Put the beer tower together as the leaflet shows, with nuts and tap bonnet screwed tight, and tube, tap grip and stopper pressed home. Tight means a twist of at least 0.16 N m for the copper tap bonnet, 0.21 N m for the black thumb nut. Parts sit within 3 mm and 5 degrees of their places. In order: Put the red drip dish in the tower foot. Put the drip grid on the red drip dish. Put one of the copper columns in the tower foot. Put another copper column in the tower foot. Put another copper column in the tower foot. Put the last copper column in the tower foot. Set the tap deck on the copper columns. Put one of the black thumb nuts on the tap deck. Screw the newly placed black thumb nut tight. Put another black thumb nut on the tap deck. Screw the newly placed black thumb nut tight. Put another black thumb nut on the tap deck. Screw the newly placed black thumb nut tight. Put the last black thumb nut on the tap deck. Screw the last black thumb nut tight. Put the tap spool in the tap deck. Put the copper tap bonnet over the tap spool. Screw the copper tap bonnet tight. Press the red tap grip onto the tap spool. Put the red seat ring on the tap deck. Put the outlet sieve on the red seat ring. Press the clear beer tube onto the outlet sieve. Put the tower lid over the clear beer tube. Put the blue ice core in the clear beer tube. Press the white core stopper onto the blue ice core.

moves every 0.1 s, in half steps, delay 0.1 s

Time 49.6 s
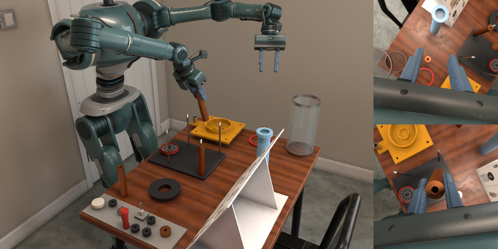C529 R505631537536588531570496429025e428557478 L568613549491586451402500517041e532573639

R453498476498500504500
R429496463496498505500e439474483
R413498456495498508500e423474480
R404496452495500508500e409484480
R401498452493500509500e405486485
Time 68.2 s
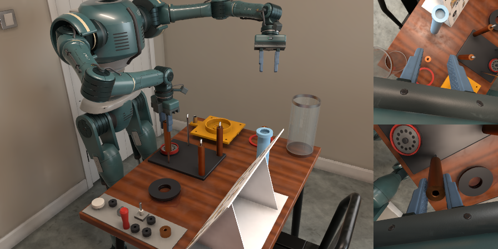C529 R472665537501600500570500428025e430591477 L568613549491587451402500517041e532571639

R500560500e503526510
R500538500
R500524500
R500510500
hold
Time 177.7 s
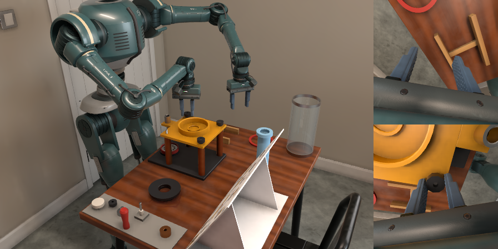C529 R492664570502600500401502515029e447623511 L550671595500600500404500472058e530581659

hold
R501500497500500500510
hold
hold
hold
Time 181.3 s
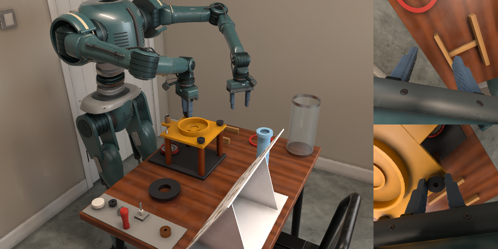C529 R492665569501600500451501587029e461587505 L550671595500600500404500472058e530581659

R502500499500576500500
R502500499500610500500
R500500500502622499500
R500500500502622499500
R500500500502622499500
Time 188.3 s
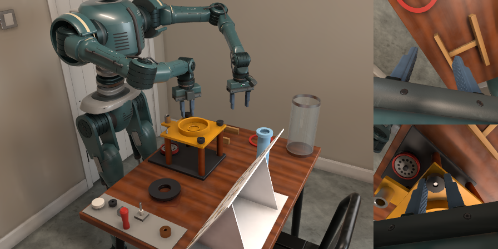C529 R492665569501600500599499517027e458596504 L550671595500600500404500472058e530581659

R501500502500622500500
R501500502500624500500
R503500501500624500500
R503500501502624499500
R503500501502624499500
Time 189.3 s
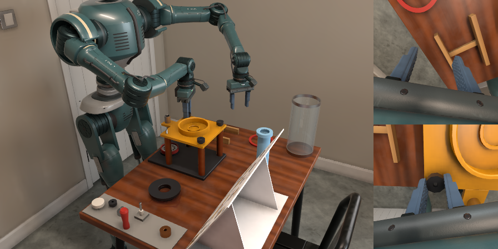C529 R492665570501600500452501412027e452611505 L550671595500600500404500472058e530581659

R502500499500624500500
R502500499499624498500
R501500497500622500500
R501500497500616500500e479540519
R501500497500574500500
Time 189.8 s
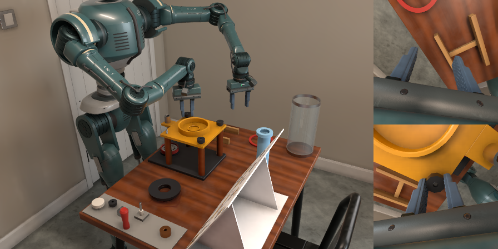C529 R492665570501600500400502493027e449619508 L550671595500600500404500472058e530581659

R501500497500528500500
hold
R501500497500500500500
hold
R501500497500500500512
hold
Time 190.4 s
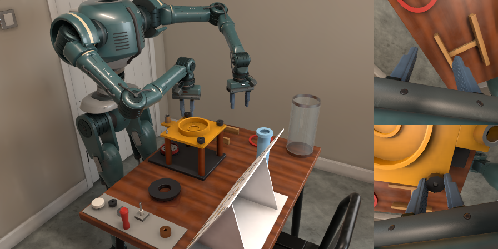C529 R492665569502600500401502516031e447622510 L550671595500600500404500472058e530581659

R499500498500498500500
hold
R499500503500490500500
R501500502500450500500
R500500500500406500500
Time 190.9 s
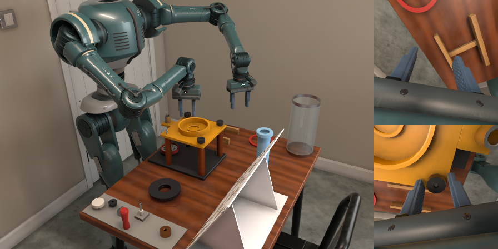C529 R492665570502600500400502501039e448621509 L550671595500600500404500472058e530581659

R500500500500382500500
R500500500500378500500
R500500500500376500500
R500500500500378500500
R500500500500376500500
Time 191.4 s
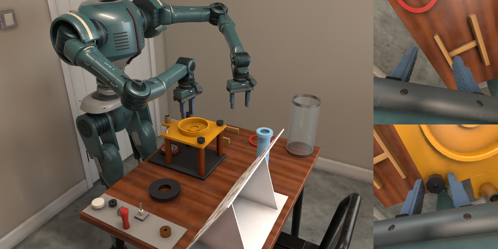C529 R492665569501600500453500412039e452611506 L550671595500600500404500472058e530581659

R500500500500376500500
R500500500500378500500
R500500500500376500500
R500500500500376500500
R501498502500378500500
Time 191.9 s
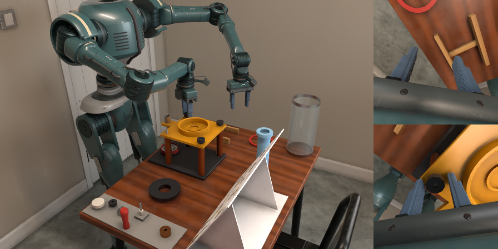C529 R492665569501600500560499420039e455603504 L550671595500600500404500472058e530581659

R501498502500378500500
R500500500500376500500
R500500500500378500500
R500500500500378500500
R500500500498376501500
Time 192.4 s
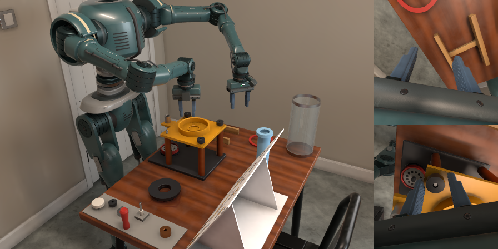C529 R492665569501600500600499507039e457597504 L550671595500600500404500472058e530581659

R500500500498376501500
R500500500500376500500
R500500500501376502500
R500500500500376500500
R500500500500376500500
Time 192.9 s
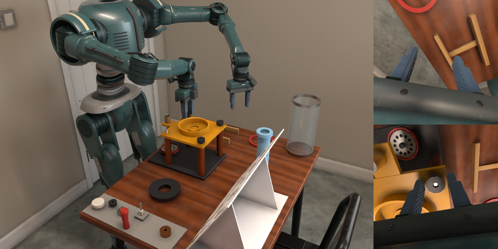C529 R492665569501600500527500596039e460590504 L550671595500600500404500472058e530581659

R500500500500376500500
R500500500498384501486
R500500500498428501500
R500500500500472500500
hold
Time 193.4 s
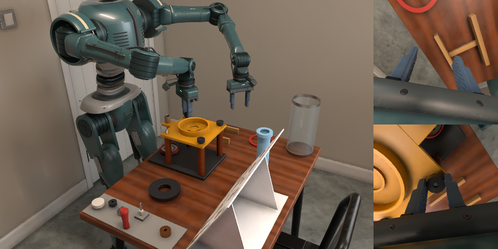C529 R492665569500600500451501587028e461587505 L550671595500600500404500472058e530581659

R502500499500508500500
R502500499500548500496
R502500499500590500500
R502500499500612500500
R500500500500616500500
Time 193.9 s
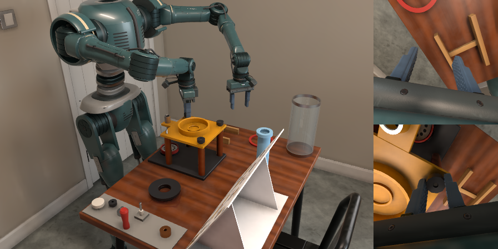C529 R492665569500600500503500600028e460589505 L550671595500600500404500472058e530581659

R500500500500618500500
R500500500500618500500
R500500500500616500500
R500500500500618500500e491526496
R500500500500616500500
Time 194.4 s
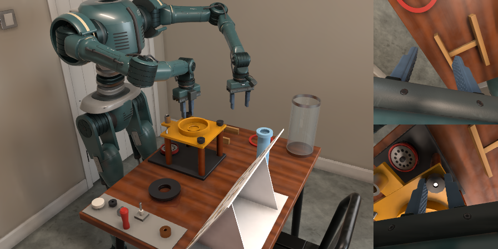C529 R492665569501600500589500546028e458594504 L550671595500600500404500472058e530581659

R500500500500618500500
R500500500500616500500
R500500500500616500500
R502500499500616500500
R502500499500618500500
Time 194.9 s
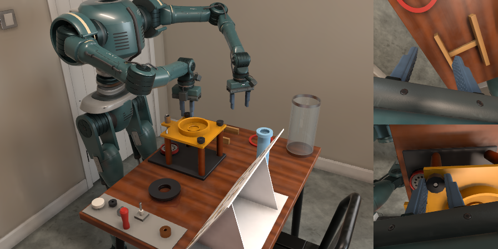C529 R492665569501600500584499445028e456600504 L550671595500600500404500472058e530581659

R502500499500618500500
R502500499500616500500
R502500499500618500500
R502500499500618500500
R502500499500616500500
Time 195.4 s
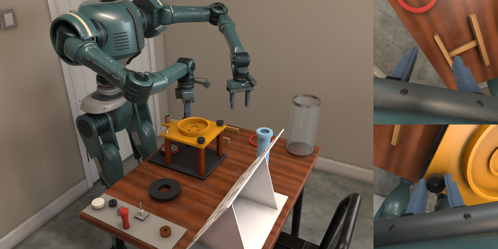C529 R492665569501600500493500400028e453608505 L550671595500600500404500472058e530581659

R502500499500618500500
R502500499500618500500
R499500498500620500500
R498500501500620500500
R498500501500610500500
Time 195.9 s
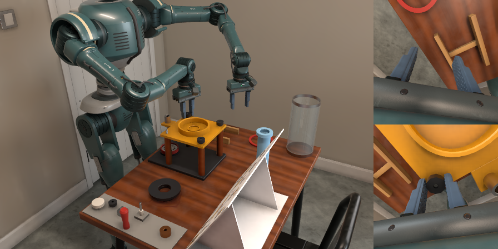C529 R492665569501600500410501457028e450616507 L550671595500600500404500472058e530581659

R500500500500572500500
hold
hold
R500500500500502500500
R500500500500508500500
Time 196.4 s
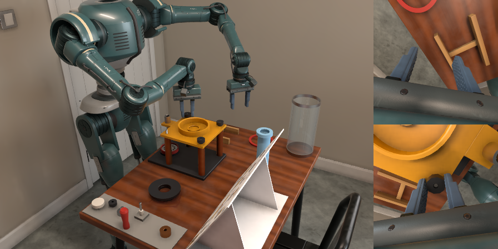C529 R492665569501600500401501486029e449618508 L550671595500600500404500472058e530581659

R500500500500534500500
R500500500500556500500
R500500500500544500500
R501500502500518500504
hold
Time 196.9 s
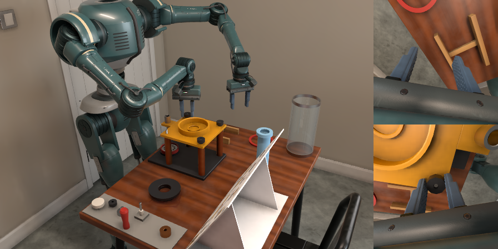C529 R492665569501600500401501515029e447621509 L550671595500600500404500472058e530581659

hold
hold
hold
R501500502500500500514
hold
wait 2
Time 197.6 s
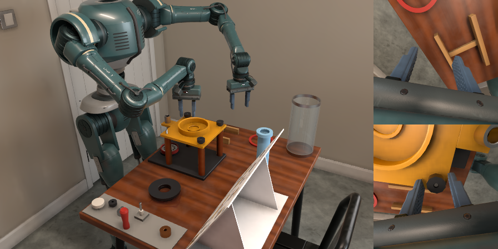C529 R492665569501600500401501515043e448621509 L550671595500600500404500472058e530581659

hold
hold
R499476498500496500500
R494450494500488500500
R479434473500476500500
R462436448500466500500e487456435
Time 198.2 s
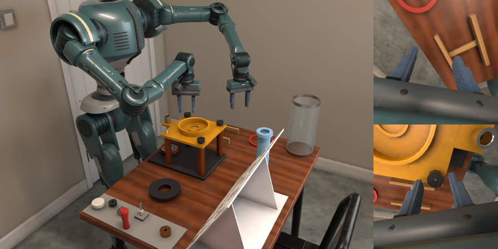C529 R490656567501600500400501507043e448617506 L550671595500600500404500472058e530581659

R447460422500458500500e466438404
R433490407500454500500e438444395
R426510400500454500500e411464402
R424516399501454502500
R427518401501456502500
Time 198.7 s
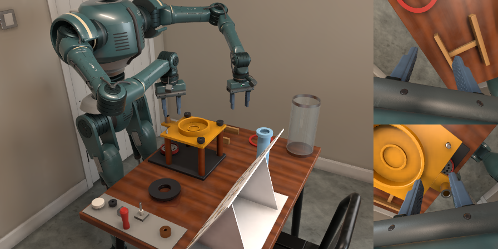C529 R475653546502600500404502471043e436607486 L550671595500600500404500472058e530581659

R427522401498454501500
R427530401498454501500
R428534403498454501500
R429538405500454500500
R430542406500454500500
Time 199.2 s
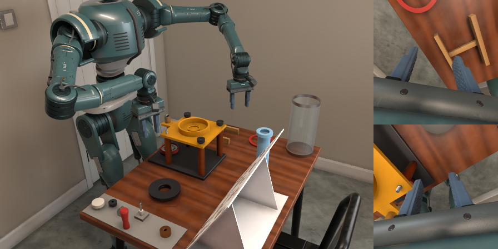C529 R455661518502600501427502432043e397599469 L550671595500600500404500472058e530581659

R431548408498454501500
R434554409498454501500
R434556409500454500500
R434556409500454500500
R433558412498454501500
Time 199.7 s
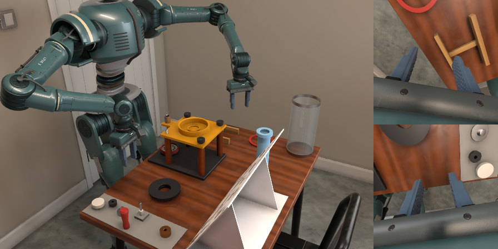C529 R438675494502600501461502408043e372590470 L550671595500600500404500472058e530581659

R439560417498456501500
R450570432500458500500
R465574453500462500500
R480566475500472500500
R494550490500482500500
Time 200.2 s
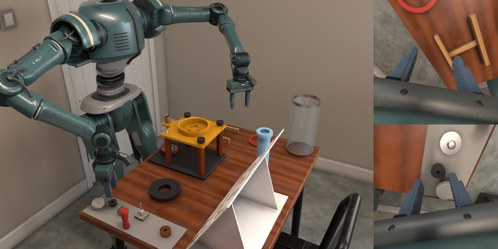C529 R427691479502600501492501400043e367590472 L550671595500600500404500472058e530581659

R501526497
hold
R500500500
hold
hold
R500504500500510500500
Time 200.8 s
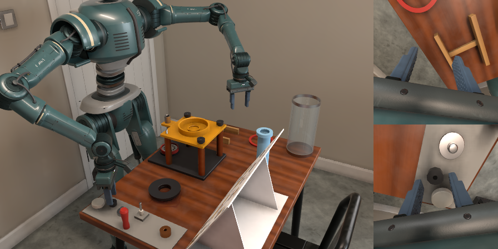C529 R427696479502600501497501400043e369593472 L550671595500600500404500472058e530581659

R500508500500522500500
R501512502500528500500
R501516502498528501500
R501522502500518500500
R500526500
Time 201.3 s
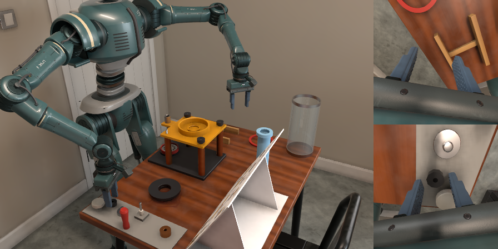C529 R427700479501600501477501403043e371595472 L550671595500600500404500472058e530581659

R500518500
hold
R500500500
R499500498498500501473
hold
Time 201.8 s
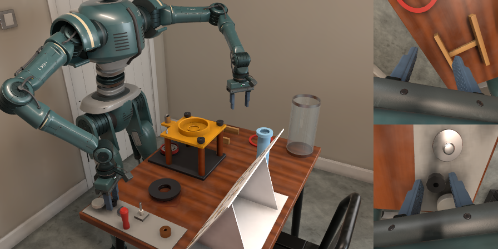C529 R427702479501600501477501403037e371596472 L550671595500600500404500472058e530581659

R500500500500500500500
hold
hold
hold
R501482502500492500500
R504464507500478500500e493476497
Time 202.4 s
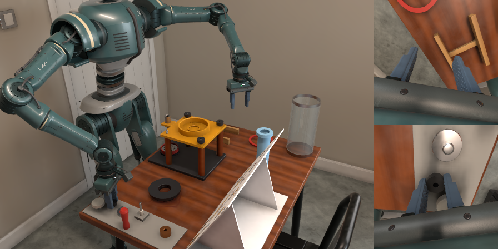C529 R427702479501600501477501403027e371596472 L550671595500600500404500472058e530581659

R514458515500456500500
R523462526500436500500
R529462536500422500500
R532460542500414500500
R533460543500412500500
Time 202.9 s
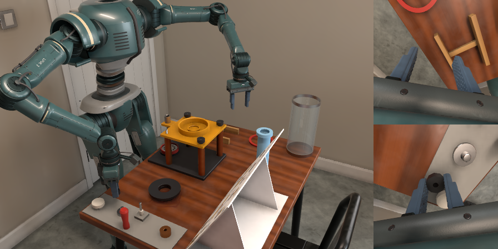C529 R432691485502600500529500404027e372592471 L550671595500600500404500472058e530581659

R534462542500410500500
R535462544501410502500
R535460544501410502500
R534460542500412500500e534496491
R534462542500412500500
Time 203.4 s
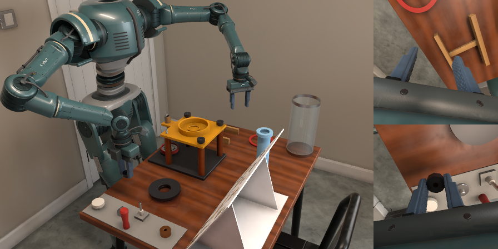C529 R440681497501600500590499456027e379593469 L550671595500600500404500472058e530581659

R535464544500410500500
R534464545501410502500
R535464547500410500500
R535466544500412500500
R537466546500410500500e558494496
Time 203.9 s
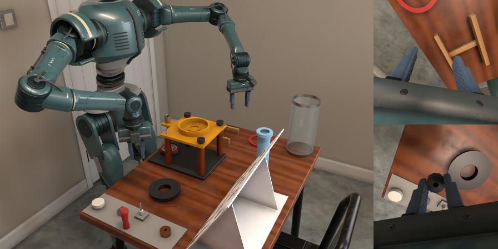C529 R449671508501600500594499535027e391593468 L550671595500600500404500472058e530581659

R537466546500410500500e563488497
R538466547501412502500
R537468546501412502500
R539468546500410500500
R538470547500410500500
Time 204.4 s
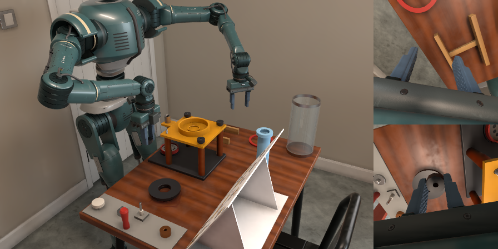C529 R458662520501600500538500593027e408590468 L550671595500600500404500472058e530581659

R538470547500412500500
R538470547502410499500
R538472547502412499500
R537476546500414500500
R529496536500424500500
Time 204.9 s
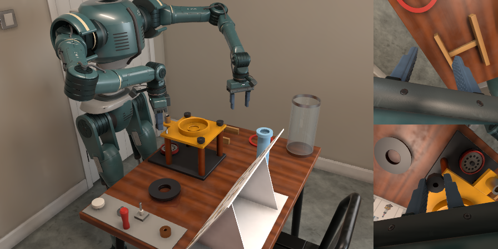C529 R468655533501600500459500591027e425587473 L550671595500600500404500472058e530581659

R521516527500436500500
R511526514500456500500e524502513
R505524504500470500500
R502516499
R500506500500496500500
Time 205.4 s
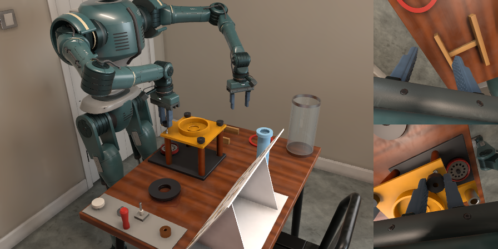C529 R472659537500600500423500564027e431587476 L550671595500600500404500472058e530581659

hold
hold
R498506501
R498512501
R500516500502500499500
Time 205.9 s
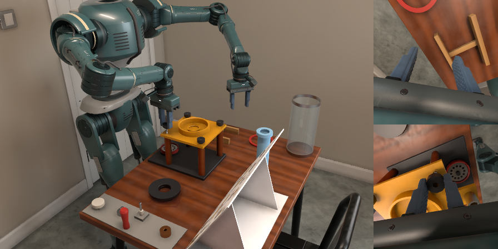C529 R471660538500600500423500564027e431588476 L550671595500600500404500472058e530581659

R500518500
R499518498
R500516500500508500500
R500512500500550500500
R500506500498594501500
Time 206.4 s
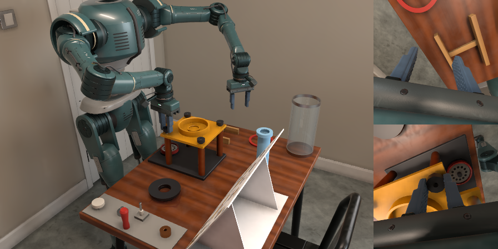C529 R472664537501600501433500574027e431591477 L550671595500600500404500472058e530581659

R500504500500618500500
R498504501500622500500
R498504501501624502500
R498504501501626502500
R498504501501624502500
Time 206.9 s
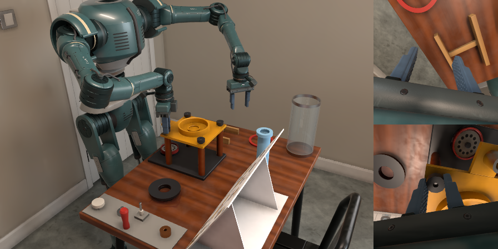C529 R472664537501600500535500594027e428598477 L550671595500600500404500472058e530581659

R498504501503624501500
R498504501503624501500
R498504501503624501500
R498504501502624499500
R501504502502626499500
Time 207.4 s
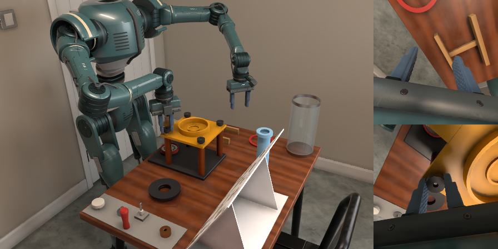C529 R472664537501600500599499510027e425605478 L550671595500600500404500472058e530581659

R501504502503624501500
R501504502502626499500
R500504500502624499500
R500504500502624499500
R500504500502624499500
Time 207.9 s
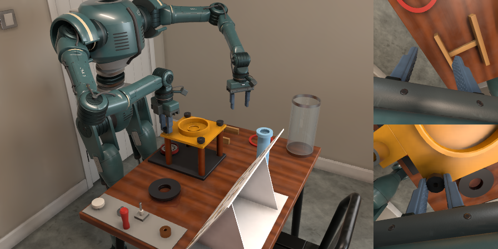C529 R472664537501600500554499416027e422613481 L550671595500600500404500472058e530581659

R500504500502626499500
R500504500502626499500
R500504500502624499500
R500504500502626499500
R500504500502624499500e488526514
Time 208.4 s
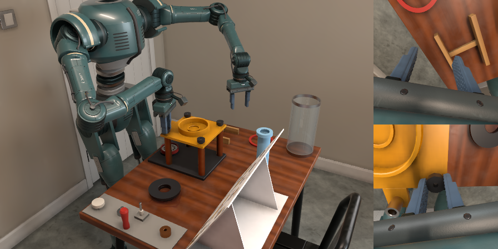C529 R472664538501600500447501415027e418622485 L550671595500600500404500472058e530581659

R500504500502626499500e492512507
R500504500502626499500e497498499
R500504500499626498500
R500504500499616498500e491520512
R500504500502574499500
